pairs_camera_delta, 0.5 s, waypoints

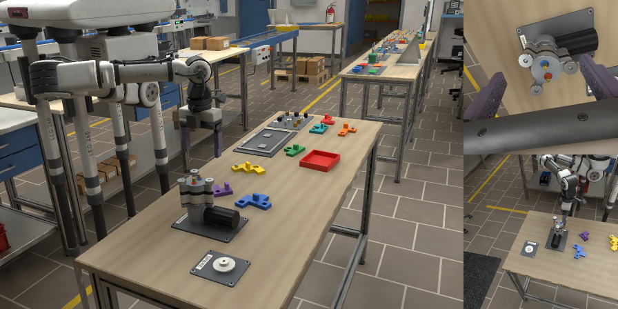R -83 -13 1124, 3 92 38, 87 16 -46, 92. Base. Camera 628, -4 -92 -39

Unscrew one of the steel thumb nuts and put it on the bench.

position x=-19 y=+7 z=+8 rotation rx=-0.1 ry=-1.3 rz=-1.0 grip=-59 | base forward=+0 left=+0 turn_left=+0.0
